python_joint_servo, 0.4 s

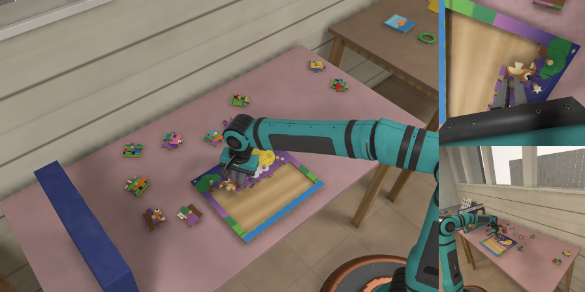R joints -30 5 110 0 65 80, 597 304 53, 0 0 -100, 77 64 0, 10. Camera -29 746 1099, 56 -33 -76, -51 -86 0
arm.servo_j([-0.515, 0.086, 1.919, 0.001, 1.130, 1.393])
arm.gripper.move(0.010)

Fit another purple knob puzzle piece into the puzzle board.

arm.servo_j([-0.511, 0.092, 1.933, 0.001, 1.113, 1.402])
arm.gripper.move(0.000)
